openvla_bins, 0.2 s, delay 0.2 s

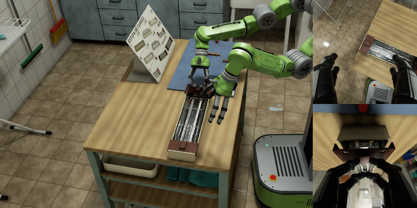R 207 -89 1814, -10 99 1, 96 10 -26, 21, tips 18 -19 147, 18 18 147, -18 8 143, -18 -5 143. L 214 13 1443, -35 74 58, -13 -65 75, 126, tips 18 74 147, 18 -74 147, -18 -74 147, -18 74 147. Base. Camera 1246, -10 -75 -65

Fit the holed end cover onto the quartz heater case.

128 130 129 127 127 127 13 128 128 128 128 128 128 128 128 128 128 128 128 128 128 128 128 128 128 255 128 128 128 128 128 128 128 128 128 128 128 128 128 128 128
